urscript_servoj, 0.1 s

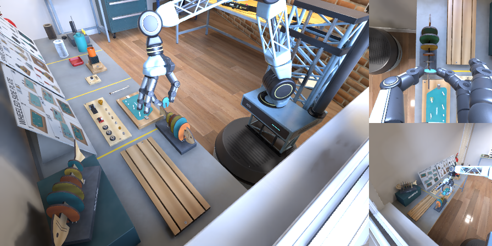R joints 27 21 16 87 16 77 -21, 708 -66 924, 2 37 -93, 100 8 5, 26, tips 0 -27 175, 30 99 175, 0 23 177, -30 101 174. Torso joints 183. Camera 985 522 1439, -38 -60 -71, -86 52 2
servoj([0.4632, 0.3592, 0.2771, 1.5244, 0.2867, 1.3378, -0.3705])
rq_move(211)
set_thumb([0.000, -0.027, 0.175])
set_index([0.030, 0.099, 0.175])
set_middle([0.000, 0.023, 0.177])
set_ring([-0.030, 0.101, 0.174])
set_torso([0.183])

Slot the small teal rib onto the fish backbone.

servoj([0.4661, 0.3713, 0.2767, 1.5429, 0.2855, 1.3188, -0.3916])
rq_move(235)
set_thumb([0.000, -0.010, 0.169])
set_middle([0.000, -0.004, 0.166])
